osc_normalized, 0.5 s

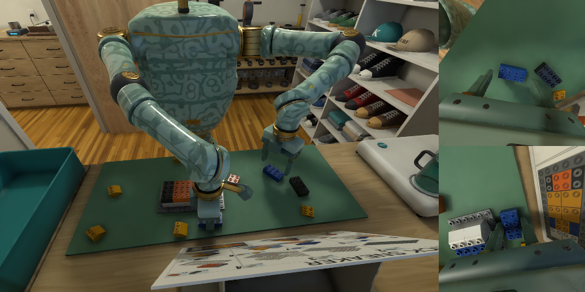R 594 33 869, 0 0 -100, 100 -9 0, 36. L 448 258 899, 0 -1 -100, 81 58 -1, 78. Base. Camera 880 21 1366, -75 9 -65, 12 99 0

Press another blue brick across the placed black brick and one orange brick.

[-0.004, -0.004, 0.058, 0.000, 0.000, 0.000, 0.99, 0.000, 0.000, 0.000, 0.000, 0.000, 0.000, -0.41, 0.000, 0.000, 0.000]
